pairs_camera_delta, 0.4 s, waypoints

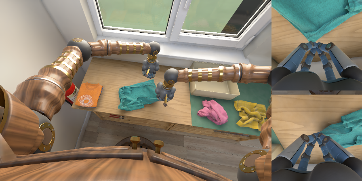R 190 57 892, 0 47 88, -59 -71 38, 1, tips 0 -8 181, 10 -1 183, 0 12 181, -11 -1 181. L 109 -123 988, 0 47 88, -90 39 -20, 2, tips 0 10 180, 11 0 181, 0 -11 181, -11 -1 181. Base. Camera 1764, 0 -47 -88

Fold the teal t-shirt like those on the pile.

R: position x=+3 y=+4 z=+6 rotation rx=+0.2 ry=+0.3 rz=+0.6 grip=-1 thumb thumb_x=+0 thumb_y=+30 thumb_z=-22 index index_x=-47 index_y=+1 index_z=-35 middle middle_x=+0 middle_y=-41 middle_z=-32 ring ring_x=+42 ring_y=+2 ring_z=-32 | L: position x=+11 y=+20 z=-3 grip=-2 thumb thumb_x=+0 thumb_y=-6 thumb_z=-3 index index_x=-9 index_y=-2 index_z=-5 middle middle_x=-1 middle_y=+8 middle_z=-5 ring ring_x=+9 ring_y=+2 ring_z=-5 | base forward=+0 left=+0 turn_left=+0.0
